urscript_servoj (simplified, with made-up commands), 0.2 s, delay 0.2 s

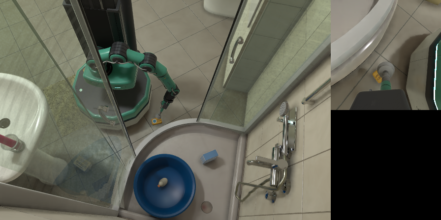R joints -89 60 37 59 -31 48 124, 169 359 143, 38 -32 -87, -19 -94 27, 40. Torso joints 193. Camera 851 455 1834, -40 -3 -92, -12 99 2
servoj([-1.5607, 1.0553, 0.6462, 1.0329, -0.5471, 0.8335, 2.1605])
rq_move(0)
set_torso([0.193])

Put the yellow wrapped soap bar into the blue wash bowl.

servoj([-1.5597, 1.0356, 0.6624, 1.0302, -0.5459, 0.8385, 2.1566])
set_torso([0.160])
